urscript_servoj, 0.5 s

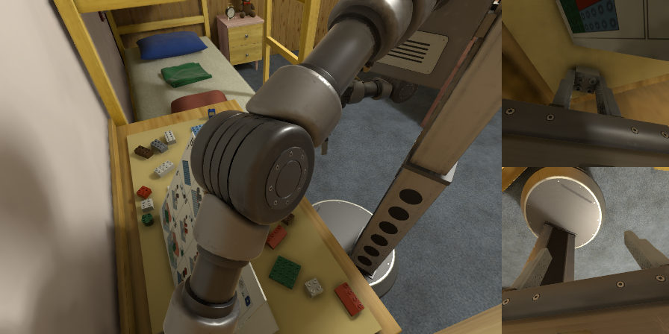R joints -2 -4 -53 97 -9 -110 20, 230 16 21, -11 -14 -98, 67 -74 3, 110. L joints 17 78 -122 46 14 28 -138, 59 832 27, -3 6 -100, -89 -46 0, 31. Torso joints 855. Base. Camera -30 773 665, 43 -54 -72, -79 -61 -1
servoj([-0.0298, -0.0678, -0.9275, 1.7011, -0.1598, -1.9226, 0.3523]) # right
rq_move(0) # right
servoj([0.2986, 1.3620, -2.1329, 0.8023, 0.2477, 0.4904, -2.4163]) # left
rq_move(184) # left
set_torso([0.855])
set_base([0.000, 0.000, 0.0000])

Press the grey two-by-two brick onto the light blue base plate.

servoj([-0.0305, -0.0669, -0.9267, 1.7024, -0.1599, -1.9220, 0.3516]) # right
servoj([0.3920, 1.4263, -2.1611, 0.8928, 0.1814, 0.4756, -2.4869]) # left
rq_move(255) # left
set_base([0.000, 0.000, -0.0001])
